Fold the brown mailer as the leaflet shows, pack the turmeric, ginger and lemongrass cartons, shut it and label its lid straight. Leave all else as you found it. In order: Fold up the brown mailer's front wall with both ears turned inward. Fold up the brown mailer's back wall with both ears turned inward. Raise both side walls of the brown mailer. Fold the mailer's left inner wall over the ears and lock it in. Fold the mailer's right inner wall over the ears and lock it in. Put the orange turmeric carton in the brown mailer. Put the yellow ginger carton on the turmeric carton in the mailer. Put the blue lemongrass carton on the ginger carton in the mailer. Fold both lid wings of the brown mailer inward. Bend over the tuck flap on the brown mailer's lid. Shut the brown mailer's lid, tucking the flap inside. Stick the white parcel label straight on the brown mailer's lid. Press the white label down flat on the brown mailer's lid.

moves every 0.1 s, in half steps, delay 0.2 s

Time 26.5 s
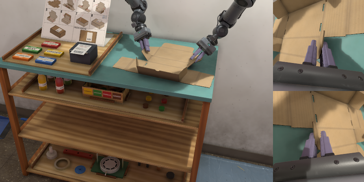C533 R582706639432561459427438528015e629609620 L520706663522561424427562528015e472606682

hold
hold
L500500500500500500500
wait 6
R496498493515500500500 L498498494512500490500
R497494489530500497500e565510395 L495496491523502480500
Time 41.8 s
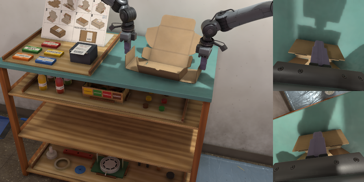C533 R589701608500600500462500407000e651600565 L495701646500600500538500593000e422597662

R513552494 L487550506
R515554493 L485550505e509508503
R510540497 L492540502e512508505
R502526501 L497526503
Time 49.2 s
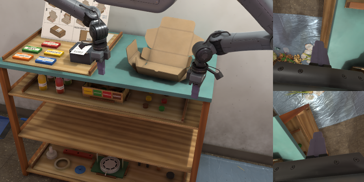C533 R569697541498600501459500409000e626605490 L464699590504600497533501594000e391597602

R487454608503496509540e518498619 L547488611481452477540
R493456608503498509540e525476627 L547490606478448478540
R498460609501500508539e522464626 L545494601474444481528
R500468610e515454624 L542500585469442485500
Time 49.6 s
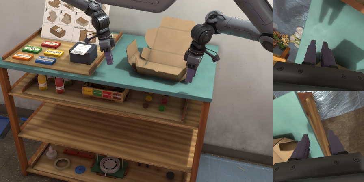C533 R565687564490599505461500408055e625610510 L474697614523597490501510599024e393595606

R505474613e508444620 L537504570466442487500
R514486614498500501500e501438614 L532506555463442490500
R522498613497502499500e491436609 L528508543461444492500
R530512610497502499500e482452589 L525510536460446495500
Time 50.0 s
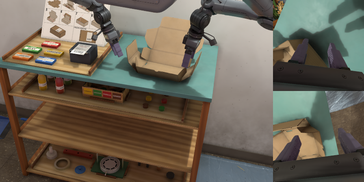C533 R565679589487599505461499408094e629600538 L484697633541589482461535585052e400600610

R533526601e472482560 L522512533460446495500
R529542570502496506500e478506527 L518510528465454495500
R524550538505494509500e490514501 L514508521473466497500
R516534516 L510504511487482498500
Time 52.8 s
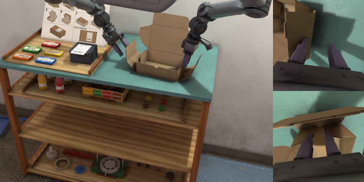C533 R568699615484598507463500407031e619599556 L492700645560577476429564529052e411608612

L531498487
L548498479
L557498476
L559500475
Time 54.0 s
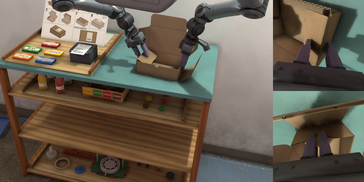C533 R565700616483598507463500407011e618600558 L517701637543590499416541535038e420616609

L503530514555492530490e534510505
L494530515546496518491e527494522
L488534515536500500490
L486530513523500494473
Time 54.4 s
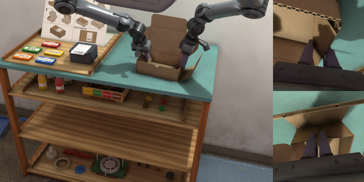C533 R565700616483598507463500407011e617600558 L517706640519589541407503537028e425618608

R500512494499502498500 L486516509
hold
hold
L495504504
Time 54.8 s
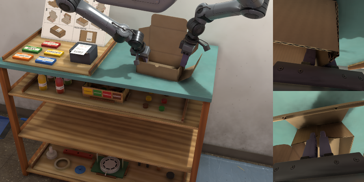C533 R566700616484598507462500407012e618600557 L516710642522582552407501538015e427617611

hold
hold
hold
hold
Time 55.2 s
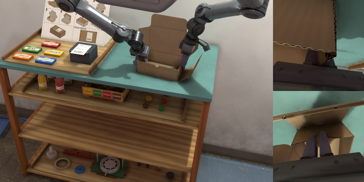C533 R566700616484598507462500407012e617600557 L516710642522582552408501538013e427616611

hold
hold
hold
hold
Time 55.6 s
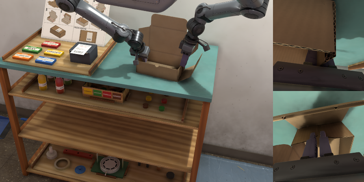C533 R566700616484598507462500407012e617600557 L516710642522582552408500538013e427616611

hold
L497504503502498499508
L499510504502500499500
L500518506
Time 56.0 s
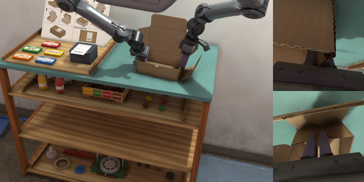C533 R566700616484598507462500407012e617600557 L516710642522582552408500538012e427616611

L499526504502500499500
L499534503
L499536503502500499508
L498536501
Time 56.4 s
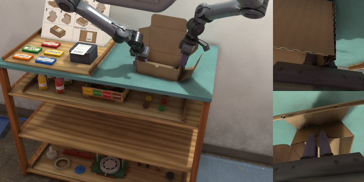C533 R565700616484598507462500407012e617600557 L516711642522583552408500538014e427617611

hold
hold
hold
R500482494497500499500 L499530503506502498510
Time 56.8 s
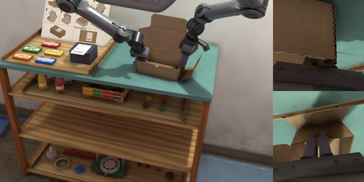C533 R565700616484598507462500407011e617600557 L516712642521584551408500538014e428617610

R500448494496502495500 L499528504506502498508
R508416493498506494500e525464506 L498524505
R524402490499514498500e540456493 L498522507
R557422476502530506500 L500518506
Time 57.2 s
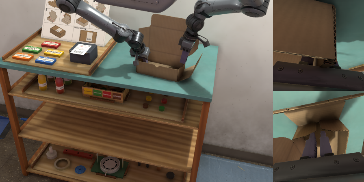C533 R565693615486599506461500408013e619598558 L516712641522584549408501539024e427617610

R581452465505546513500 L498516507
R596478458505556520500 L500512506
R591496462504558524500 L501510508
R574512468499558528500
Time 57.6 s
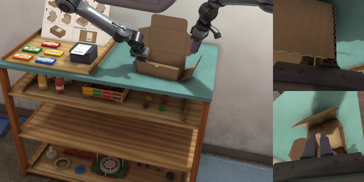C533 R579678609482598513438499422013e631591547 L516712642522584550408501539022e427617611

R554522479494558532500
R530534490488556534500
R511544496483554536500
R498548501479552537500 L498512507
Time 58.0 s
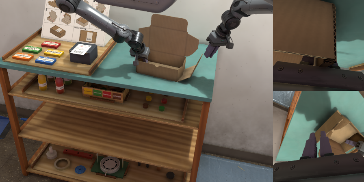C533 R593681603469593521412480457013e639589526 L516711642522583551408501539022e427617611

R492548503479550537539e482530504
R487548505477548538500e480532509
R486546507477546538500
R486538507479540531500
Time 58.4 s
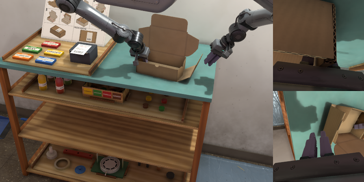C533 R593692604452585523413451499013e636595524 L516711642522583551408500539022e427617611

R489528504483530523500
R494516502489516512500
hold
R501500502500500500500
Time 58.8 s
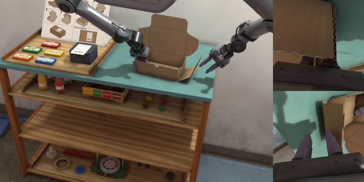C533 R590700605441577525429436529043e631602526 L516711642522583551408500539022e427617611

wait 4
R502500499
R504498501
hold
hold
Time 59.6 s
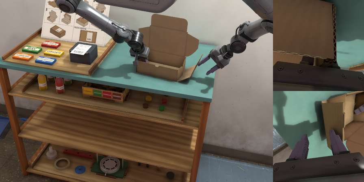C533 R589700605441577525429436530052e631603527 L516711642522583551408500539022e427617611

hold
R482500508
R461500516
R443500524
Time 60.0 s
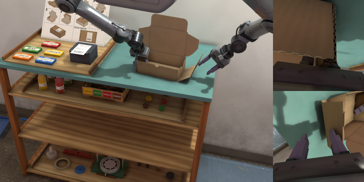C533 R590699605441577525429436530052e631602527 L516711642522583551408501539022e427617611

R431498528
R428498529
R428500529
R428500529
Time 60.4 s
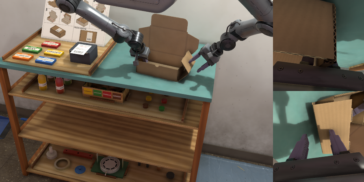C533 R576699611441576525430435530053e627606530 L516711642522583551408501539022e427617611

R431502528500502494493e474514530
R460510520500508468500
R490518514502514440486
R505522513509518429500
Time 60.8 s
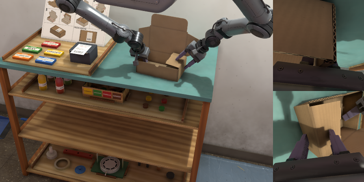C533 R562699617445579526427439531052e622610535 L516711642522583551408500539022e427617611

R511524513515516427485
R510528516518512430500e464518531
R510534516522508435490e463510547
R518534511525504455491e481496543
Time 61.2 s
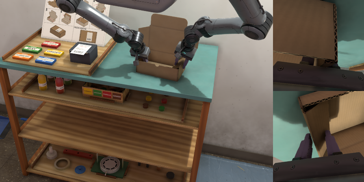C533 R563703620495593537409481538035e617613538 L516711642522583551408501539022e427617611

R518532502526502478490e497486533
R519526500518500490490
R516512497507500495474
hold
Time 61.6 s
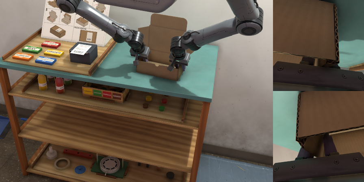C533 R565709622521583552408499539027e613612547 L516711642522583551408500539022e428617611

hold
hold
hold
R506502500499500498500
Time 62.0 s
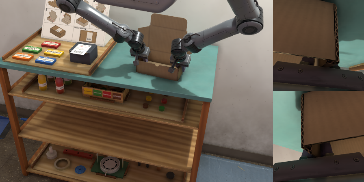C533 R566710622521582553408499539014e613612548 L516711642522583551408500539022e428617611

hold
R506502500
hold
hold
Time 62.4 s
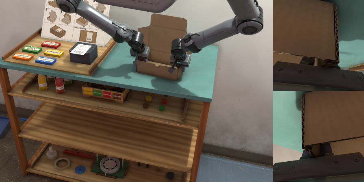C533 R566710621522582553408500539013e613612548 L516711642522583551408500539022e428617611

hold
hold
hold
hold
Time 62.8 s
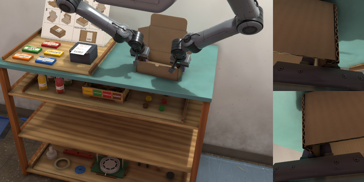C533 R566710621522582553408500538013e613612548 L516711642522583551408500539022e428617611

hold
hold
R506510506500500500508
R506518513500498500500
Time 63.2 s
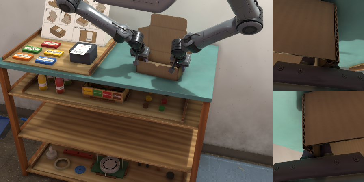C533 R566710621522582553408500538013e613612548 L516711642522583551408500539022e428617611

R506526511
R503534503
R503534501502500499508
R502534499504500499500
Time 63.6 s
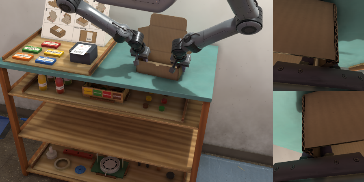C533 R566711623521583552407500537014e612612548 L516711643522583551408500539022e428617611

R503532501506500498508
R503530501
hold
hold
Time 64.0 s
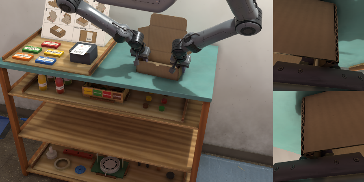C533 R566712622520584551407500537014e611613547 L516711643522583551408500539023e428617611

hold
R504528505507500495510 L496504506504498499507
R505526507507498495508 L495496510504494499500
R506524511 L494486502
R508520512507500495506 L492472488e486486509
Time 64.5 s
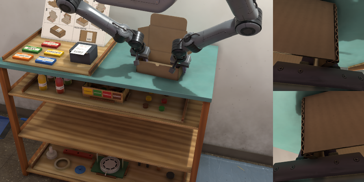C533 R566712622520584551407500537024e611613547 L516711643521583552407500537022e428617611

R509506514507500495500 L481442464496500501500e465478508
R509492514 L469416454491502505540
R502482499 L441422459491510505540
R493472481 L411444474494520502531
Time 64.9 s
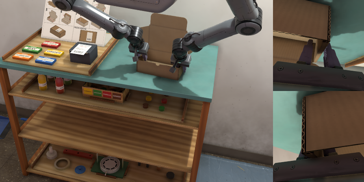C533 R567711624520584551407500536030e612613548 L513701638520584551407500536036e423615612

R485446463498500501500e531482481 L388470494497528503500
R481420452492496503514e541482465 L378488508499530503500
R489416462488480502500e543480458 L378498515498532501500
R493428475487460500500 L376504515497534503500
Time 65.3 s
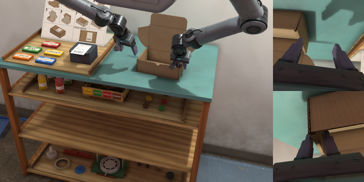C533 R564701618519584551406500535037e616610546 L492691633525586544414499551074e402602610

R506446500489446498500 L375506518496534506500
R519462519489438493500 L374506516494532508500
R527454524489434493500e534446520 L372504515493532511500
R533436520487436492500e534436526 L371504513492534513500
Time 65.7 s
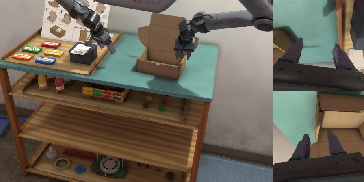C533 R564687615504588547400503504044e625604539 L465691637532588534430498571074e385581607

R538420519482438491500e529430534 L373506512489534517500
R541414520480438490500 L372506510488534519500
R542422524479438488500 L372504510488534519500
R539438527481438488500 L370504511488534519500
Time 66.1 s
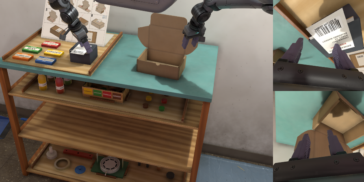C533 R571672619489593536411507455044e633591544 L436692639529594519451497587074e378566603

R533466535482436489500 L369506512489534518500
R529492541482438489500 L369508512491534518500
R521504537484448491500 L369510512493534517500
R517508530487462494500 L369512514495532517500
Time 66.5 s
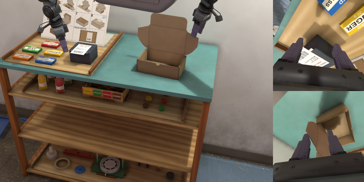C533 R580661626485598516443504418044e633579555 L407693642519598505476500597074e376561601

R510506518494480496500 L372514515499532515500
L372516517500534513500
R499502498499498498500 L372518517501534510500
L378518519503532509500
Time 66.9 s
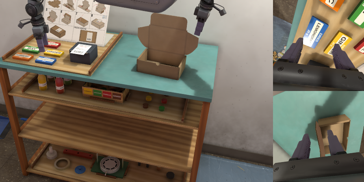C533 R583662631487599505464500407044e626575566 L378695645508600499501501600074e377563602

L394516518503528509500
L420512513503522508500
L456506507
hold
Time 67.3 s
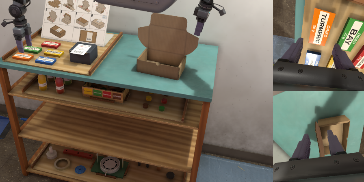C533 R583663631487599505465500406044e625575566 L353699649502600499524500597074e380572605

L498502501501500502500
hold
L500504500500500500497
L500526500e517522511
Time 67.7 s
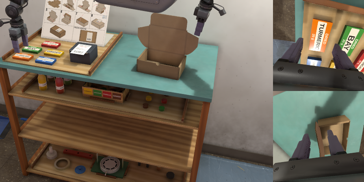C533 R583663631487599505465500406044e625575566 L349699649500600500527500596074e382576606

L498550501
L501560504
L497558499501500502497
L497534499
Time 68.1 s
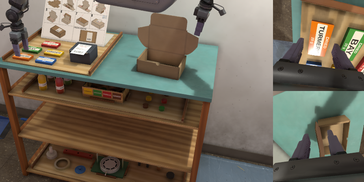C533 R583663631487599505465500407044e625575566 L349707650501600500527500596071e386581608

L498510501501500502497
L497500503
L501500502500500500497
R502500499
